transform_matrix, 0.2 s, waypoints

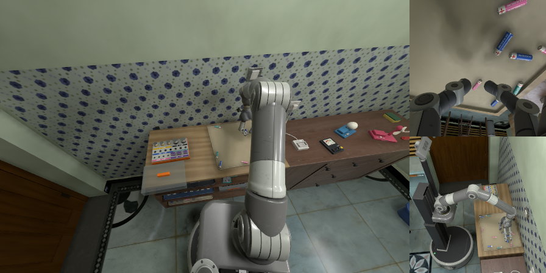R 650 -93 936, -27 -20 -94, 53 -84 3, 22, tips 0 -24 176, 30 122 159, 0 21 178, -30 125 157. Base. Camera 15 162 1652, 62 4 -78, 7 -100 0
matrix: 0.802 0.534 -0.266 0.650 0.496 -0.845 -0.200 -0.093 -0.332 0.029 -0.943 0.936; gripper: 0.022; thumb: 0.000 -0.024 0.176; index: 0.030 0.122 0.159; middle: 0.000 0.021 0.178; ring: -0.030 0.125 0.157
base: 0.000 0.000 0.000

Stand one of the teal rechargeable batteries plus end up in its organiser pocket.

matrix: 0.513 0.845 -0.152 0.644 0.797 -0.534 -0.282 -0.073 -0.320 0.024 -0.947 0.936; index: 0.030 0.125 0.156
base: 0.000 0.000 0.001
